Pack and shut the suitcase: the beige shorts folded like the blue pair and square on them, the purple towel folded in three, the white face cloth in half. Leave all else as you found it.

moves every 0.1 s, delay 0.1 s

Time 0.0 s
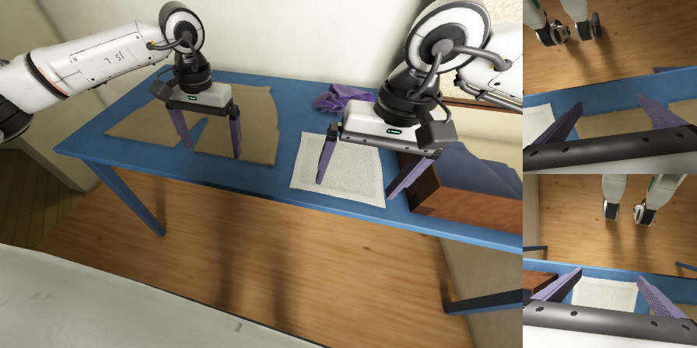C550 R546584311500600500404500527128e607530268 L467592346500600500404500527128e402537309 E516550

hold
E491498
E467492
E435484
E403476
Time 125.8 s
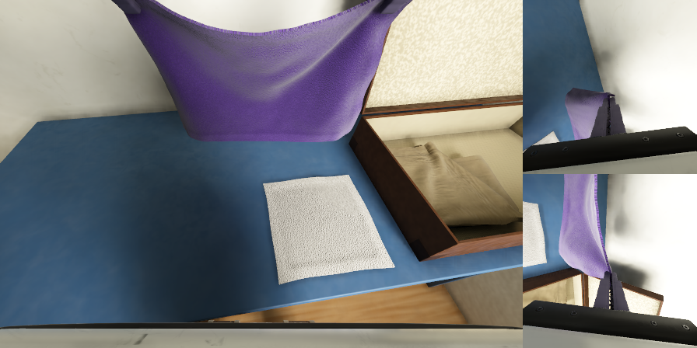C552 R547519349499566575499425566003e613498269 L450519348500566575499425566003e385503271 E500552

L499500500 B499500533
R499500501 B498500539
B498500544
L499500499 B498500549
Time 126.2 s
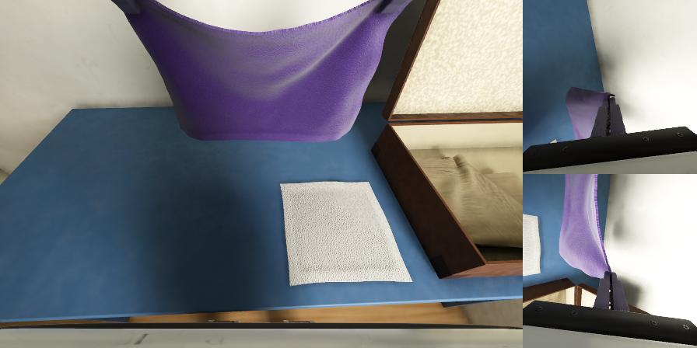C552 R547519349499566575499425566003e613498269 L449519348500566575499425566003e385503271 E500552

B498500554
B498500558
R499499499500499500500 B498500562
B497500566
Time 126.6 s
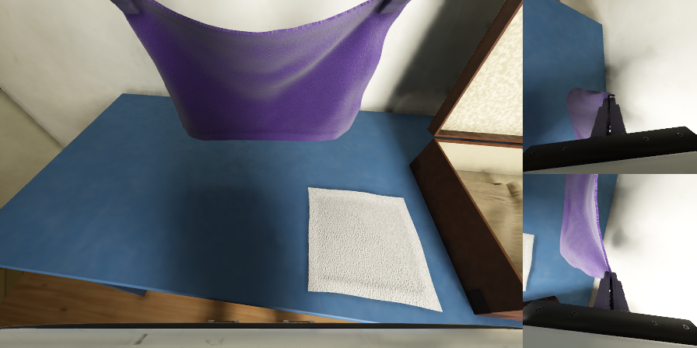C552 R547519349499566575499425566003e613498269 L449519348500566575499425566003e385503271 E500552

L499500500500499500500 B497500570
R499500500 B497499573
B497499576
B497500578
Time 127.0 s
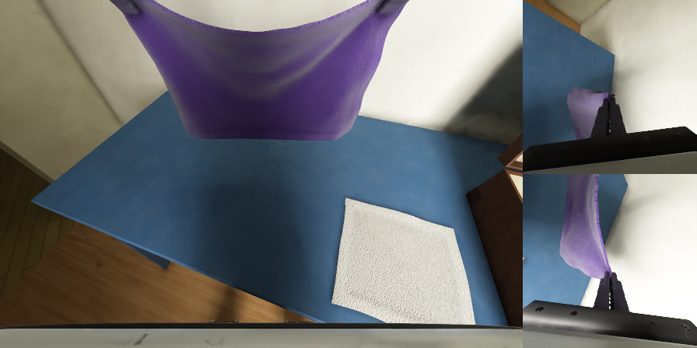C552 R547519349499566575499425566003e613498269 L449519348499566575499425566003e385503271 E500552

B497500579
B497500581
B497500582
B497500583
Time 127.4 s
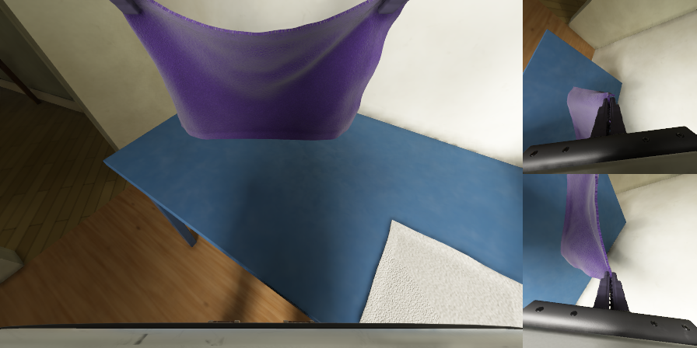C552 R547519349499566575499425566003e613498269 L449519348499566575499425566003e385503271 E500552

B496500583
B496500583
L500499499 B497499582
B497499580
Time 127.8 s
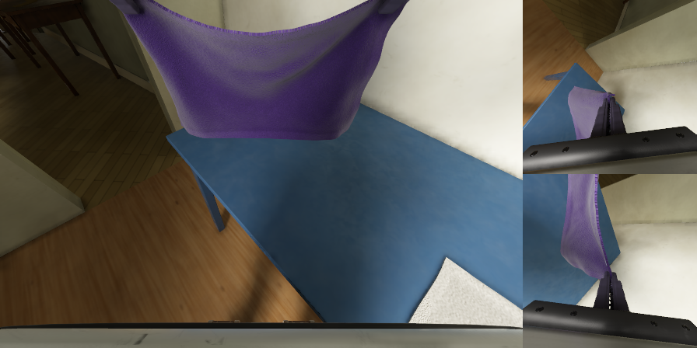C552 R547519349499566575499425566003e613498269 L449519348499566575499425566003e385503271 E500552

B497500579
B497500577
B497500575
B497500572
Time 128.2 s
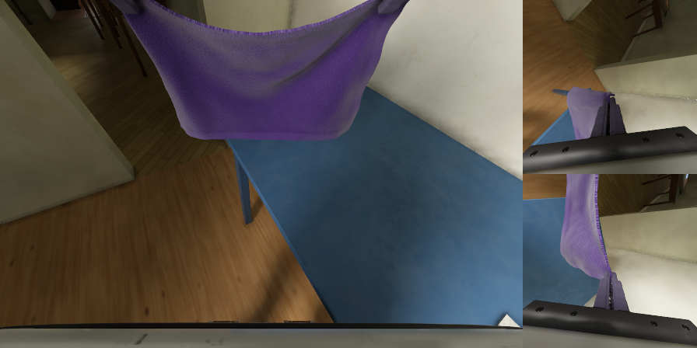C552 R547519349499566575499425566003e613498269 L449519348499566575499425566003e385503271 E500552

B497500568
B498500564
B498500561
R501500500 B498500557
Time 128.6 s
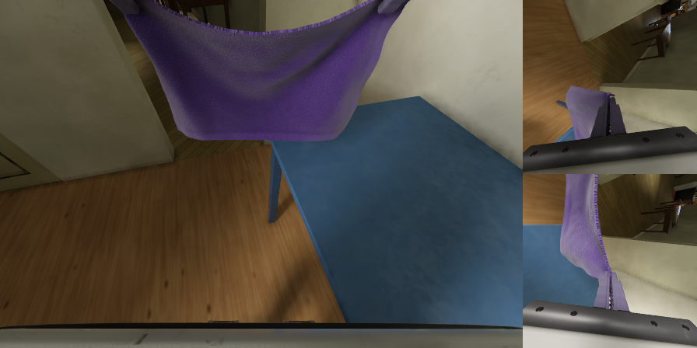C552 R547519349499566575499425566003e613498269 L449519348499566575499425566003e385503271 E500552

L501500500 B498500552
B498500547
B498499542
B498499537
